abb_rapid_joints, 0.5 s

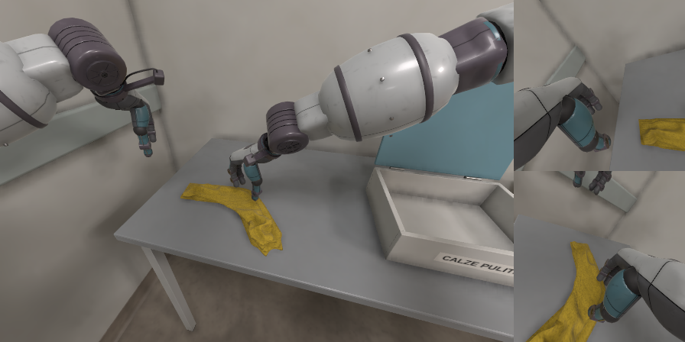R joints -20 142 47 117 69 -35 61, 726 -66 864, 1 1 -100, 87 50 1, 60, tips 22 18 154, 30 99 155, 6 98 154. L joints 128 48 -77 106 60 -89 65, 814 196 994, 1 1 -100, -98 -18 -1, 60, tips 21 -17 154, 30 -98 155, 6 -98 154. Torso joints 283. Base. Head -10 35. Camera 264 -15 1250, 81 -14 -57, -18 -98 0
T_ROB_R: MoveAbsJ [-20.4,141.8,47.4,117.3,68.6,-35.2,61.3], vmax, fine, tool0;
T_ROB_R: g_MoveTo 60.0;
T_ROB_R: Set_thumb [21.5,17.9,153.5];
T_ROB_R: Set_index [30.0,98.6,154.5];
T_ROB_R: Set_middle [5.6,98.1,154.5];
T_ROB_L: MoveAbsJ [127.6,47.8,-76.6,106.3,60.3,-89.3,65.5], vmax, fine, tool0;
T_ROB_L: g_MoveTo 60.4;
T_ROB_L: Set_thumb [21.4,-17.4,153.5];
T_ROB_L: Set_index [29.6,-98.0,154.7];
T_ROB_L: Set_middle [5.7,-98.4,154.4];
Set_torso [283.2];
Set_base [0.0,0.0,0.0];
Set_head [-10.1,34.9];

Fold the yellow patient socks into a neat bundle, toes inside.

T_ROB_R: MoveAbsJ [-23.1,142.2,47.6,117.6,63.0,-35.8,65.9], vmax, fine, tool0;
T_ROB_R: g_MoveTo 60.2;
T_ROB_R: Set_thumb [21.5,18.0,153.5];
T_ROB_R: Set_index [30.2,99.1,155.0];
T_ROB_R: Set_middle [5.5,97.9,154.4];
T_ROB_L: g_MoveTo 60.3;
T_ROB_L: Set_thumb [21.4,-17.5,153.5];
T_ROB_L: Set_index [29.7,-98.0,154.7];
T_ROB_L: Set_middle [5.8,-98.7,154.3];
Set_base [0.1,0.1,0.0];
Set_head [-10.2,34.9];
